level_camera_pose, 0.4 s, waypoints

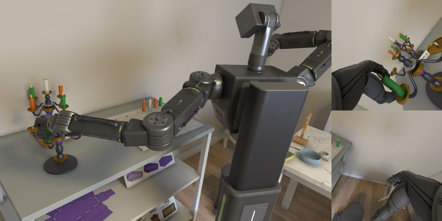R 558 359 1462, 0 100 0, -24 0 97, 81, tips 13 -10 103, 18 89 104, 3 90 105, -11 90 102, -24 88 86. L -405 511 829, -46 87 20, 56 45 -69, 37, tips 14 -14 105, 20 -64 105, 5 -64 105, -8 -34 55, -18 -33 50. Base. Camera 1543, 4 42 91, 100 -9 0
R640590616500600500476500597081t500500500i500500500m500500500r500500500l500500500 L399628457454587520556545431037t500500500i500500500m500500500r500500500l500500500 B500500500

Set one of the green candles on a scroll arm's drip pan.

L400625457485599507563515424019t500483497i499508499m500507498r500500498l501500499
